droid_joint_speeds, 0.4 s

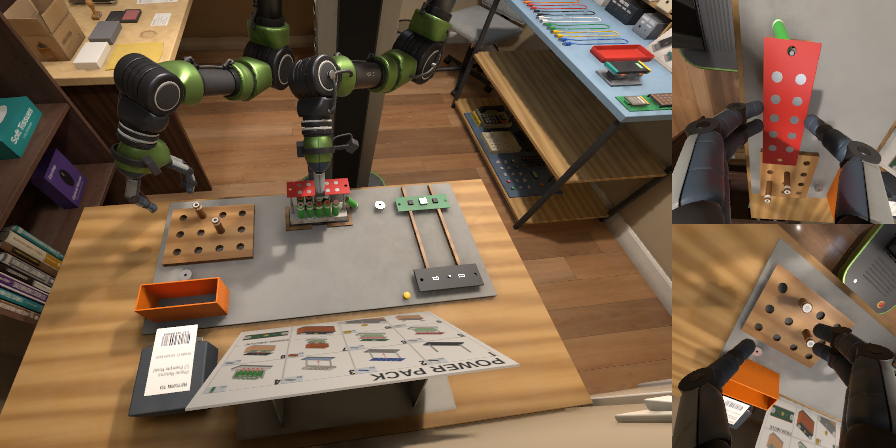R joints 33 5 113 -11 -79 -164, 455 -488 163, 0 0 -100, -63 77 0, 64, tips 0 -41 146, 12 40 147, -12 39 147. L joints -53 16 93 -30 -84 -130, 436 -167 138, -1 -1 -100, 100 0 -1, 44, tips 0 31 146, 12 -30 147, -12 -30 147. Torso joints 693. Base. Camera 900 -199 688, -54 9 -84, 12 99 3

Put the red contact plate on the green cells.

[0.00, 0.00, 0.00, 0.00, 0.00, 0.00, 0.49, 0.000, 0.000, 0.000, 0.000, 0.000, 0.000, 0.000, 0.000, 0.000, 0.00, 0.00, -0.03, 0.00, 0.03, 0.02, 0.77, 0.000, 0.000, 0.000, 0.000, 0.000, 0.000, 0.000, 0.000, 0.000, 0.000, 0.000, 0.000, 0.000]
